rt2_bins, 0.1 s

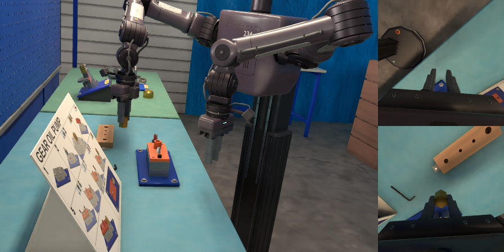R 474 -171 966, 0 0 -100, -86 -52 0, 28. L 421 218 962, 0 0 -100, 97 26 0, 22. Base. Camera 1094 874 1343, -63 -72 -30, -77 63 11

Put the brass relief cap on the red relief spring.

0 117 143 132 128 128 148 205 128 128 128 128 128 128 203 128 128 128
